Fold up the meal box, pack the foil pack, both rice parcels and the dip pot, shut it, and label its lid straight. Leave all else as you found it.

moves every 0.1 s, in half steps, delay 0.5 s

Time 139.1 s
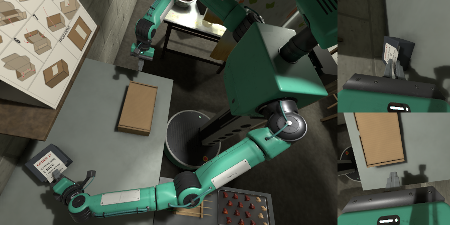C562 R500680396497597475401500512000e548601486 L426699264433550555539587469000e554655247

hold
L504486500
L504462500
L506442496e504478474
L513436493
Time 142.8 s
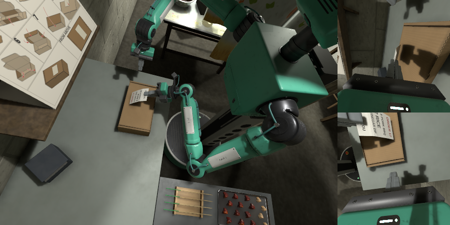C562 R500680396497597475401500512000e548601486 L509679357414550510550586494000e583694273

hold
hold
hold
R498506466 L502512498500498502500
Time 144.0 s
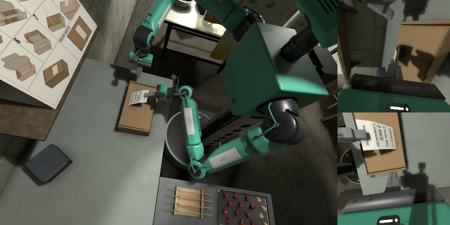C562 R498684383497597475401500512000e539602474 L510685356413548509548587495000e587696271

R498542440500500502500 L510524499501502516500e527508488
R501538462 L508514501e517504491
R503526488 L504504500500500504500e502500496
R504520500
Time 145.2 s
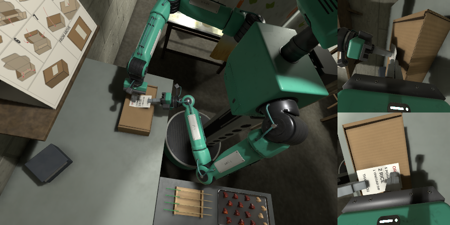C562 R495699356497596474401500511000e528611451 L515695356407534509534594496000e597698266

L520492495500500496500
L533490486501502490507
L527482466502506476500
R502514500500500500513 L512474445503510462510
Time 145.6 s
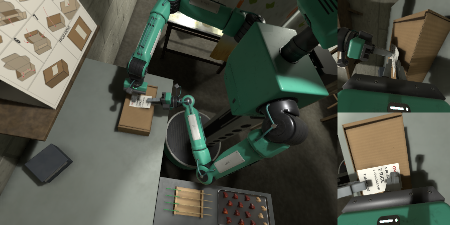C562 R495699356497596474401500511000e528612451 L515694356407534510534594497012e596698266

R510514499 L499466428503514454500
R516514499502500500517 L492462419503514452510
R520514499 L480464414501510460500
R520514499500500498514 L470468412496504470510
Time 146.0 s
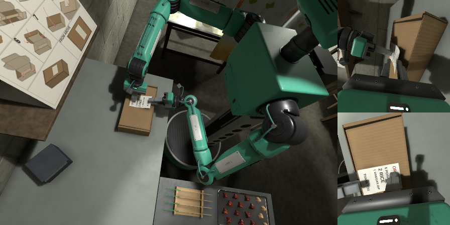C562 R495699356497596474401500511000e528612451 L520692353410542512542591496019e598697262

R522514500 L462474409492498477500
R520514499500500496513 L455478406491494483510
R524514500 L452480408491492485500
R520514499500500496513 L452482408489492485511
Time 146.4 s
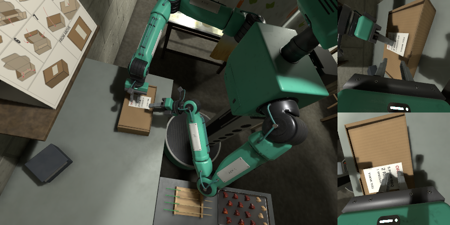C562 R497699356496597474401499511026e528611451 L519686338428566520566575493039e590688248

R522514500 L454480408489492485500
R518514501500498496512 L458480415491494487500
R520514499 L474486448494496494500
R516514501 L491494481498498498500
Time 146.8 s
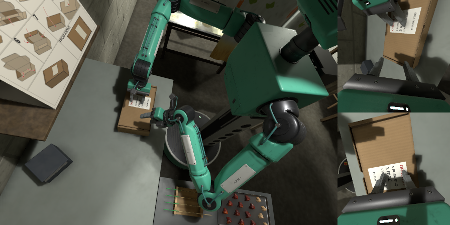C562 R500699355495597474401498511053e528611452 L509680316440579514578562491059e586677237

hold
hold
hold
R512512501
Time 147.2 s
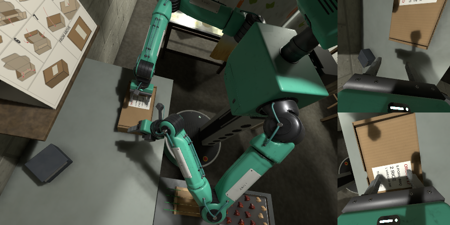C562 R503699355495597475401498511078e528611452 L501677300446584507583554490070e583669231

hold
L502500502
hold
hold
L502498502
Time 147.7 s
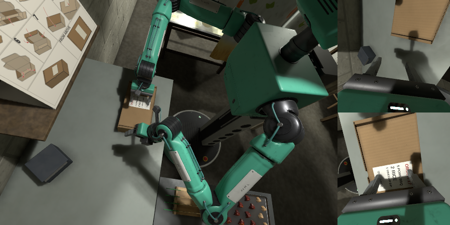C562 R504699355494597475401497511079e528611452 L500677300446584506584554491070e583669230

hold
R512508501
R514480503e500488502
R513452509e503472510
R510436533500500500500e514462535
R513444565502500504505
R517460593506500506500
R518466612506502506504
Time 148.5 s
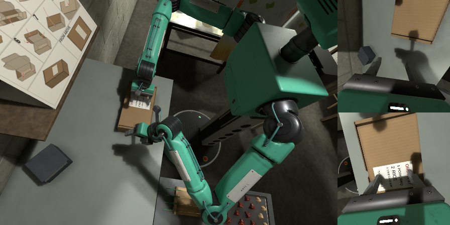C562 R505697355496597475401499511077e528609452 L500677300447584506584554491070e583670231

R522468618505502508500e559472597
R524468618507500509503e565474593
R522468616507500509500e574478592
R522470618507500509500e582486588
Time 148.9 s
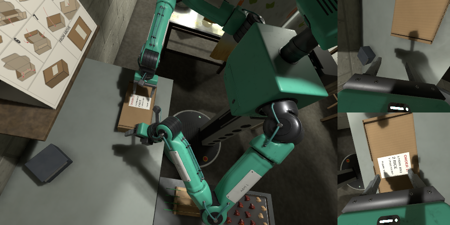C562 R507687367493597476401496511082e534601464 L500677300446584506584554491070e583669231

R522470618507500509500e590490587
R520472610507500509500e591496579
R513482567
R506494525502500502503
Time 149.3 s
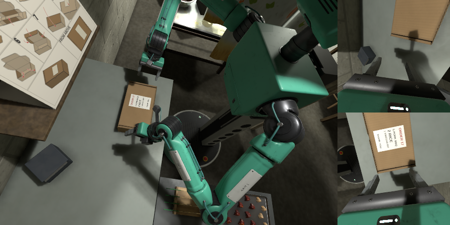C562 R511680392487597481401489511087e548596486 L500677300446584506584554491070e583669231

R498498500502500500500
hold
hold
hold
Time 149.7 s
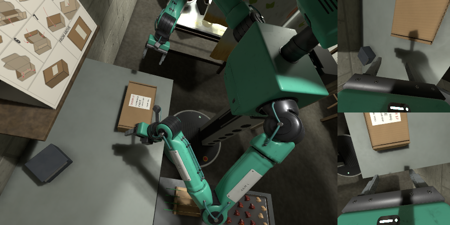C562 R515675414481597484402483511087e566595501 L501677300446584506584554491070e583669231

hold
hold
hold
R502498498
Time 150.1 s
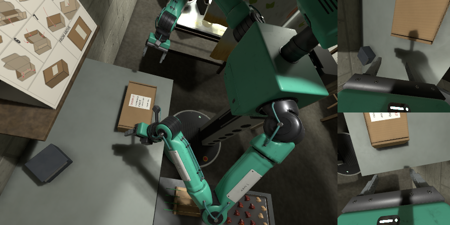C562 R515675414481597485402483511090e566595501 L500677300446584506584554491070e583669231

R502498498
hold
hold
hold
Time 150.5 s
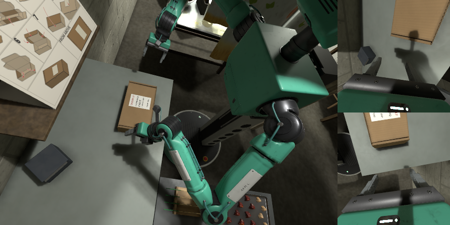C562 R515675414481597485402483511090e566595501 L500677300446584506584554491070e583669231

hold
hold
hold
hold
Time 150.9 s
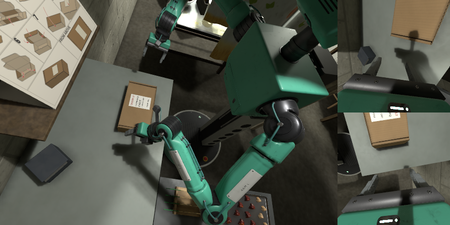C562 R515675414481597485402483511090e566595501 L500677300446584506584554491070e583669231

done
